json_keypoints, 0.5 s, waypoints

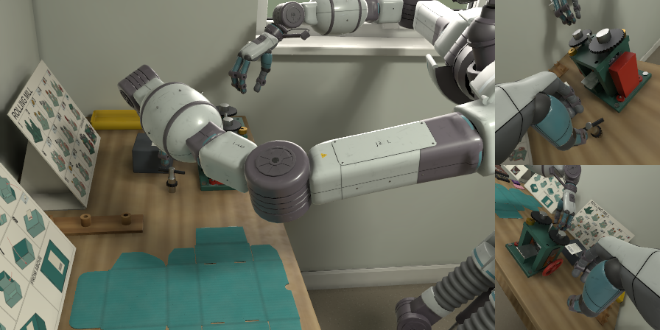R 649 -423 197, 11 9 -99, 76 63 14, 37, tips 21 29 153, 33 87 154, 9 86 154. L 823 -80 111, 0 0 -100, 7 100 0, 34, tips 22 -31 153, 34 -85 155, 9 -86 155. Base. Camera 503 1159 758, 8 -88 -47, -99 -11 5
{"right": {"points": [635.8, -434.3, 316.0, 626.8, -441.2, 193.1, 670.5, -404.9, 201.3], "thumb": [21.0, 28.7, 152.9], "index": [33.5, 86.7, 154.3], "middle": [8.8, 86.4, 154.0]}, "left": {"points": [823.3, -80.1, 231.0, 824.8, -52.7, 111.1, 820.9, -106.8, 111.0], "thumb": [21.5, -30.8, 153.3], "index": [33.5, -84.9, 155.1], "middle": [9.2, -85.8, 154.7]}, "base": [0.0, 0.0, 0.000]}

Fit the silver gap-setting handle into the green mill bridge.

{"right": {"points": [635.9, -434.3, 315.8, 626.9, -441.2, 192.9, 670.6, -404.9, 201.1], "thumb": [21.0, 28.8, 152.9], "index": [33.7, 86.9, 154.0], "middle": [8.8, 86.3, 154.0]}, "left": {"points": [814.3, -75.1, 196.7, 815.5, -47.8, 76.8, 812.0, -101.8, 76.6], "thumb": [21.7, -30.4, 153.4], "middle": [9.2, -85.2, 153.9]}}
